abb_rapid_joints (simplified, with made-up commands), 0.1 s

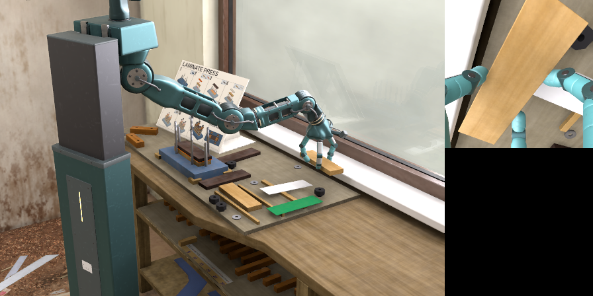R joints 39 55 51 9 -67 167, 580 -383 101, 0 0 -100, -90 44 0, 68, tips 0 -48 152, 35 20 152, -34 20 152. Torso joints 609. Base. Camera -1153 -1324 926, 73 58 -37, 62 -78 0
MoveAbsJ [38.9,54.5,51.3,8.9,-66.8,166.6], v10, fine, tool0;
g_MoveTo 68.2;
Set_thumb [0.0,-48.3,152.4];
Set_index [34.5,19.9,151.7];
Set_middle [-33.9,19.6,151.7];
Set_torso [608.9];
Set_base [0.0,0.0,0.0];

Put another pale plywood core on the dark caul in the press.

MoveAbsJ [38.9,54.5,50.8,9.0,-66.2,166.4], v200, fine, tool0;
g_MoveTo 53.5;
Set_thumb [0.0,-34.7,150.3];
Set_index [29.0,10.4,149.7];
Set_middle [-30.4,9.6,149.7];
Set_torso [631.2];
